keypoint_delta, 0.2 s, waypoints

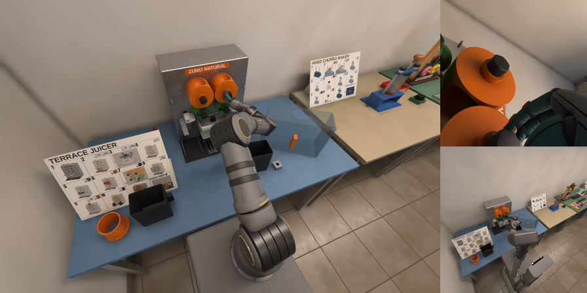R 38 449 665, -34 0 94, -77 -58 -28, 24, tips 12 19 104, 18 56 105, 3 55 105. Base. Camera 786, 0 77 64, 100 0 0

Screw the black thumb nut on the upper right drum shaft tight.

R501500500474503491525499509t505518495i499488497m501495499
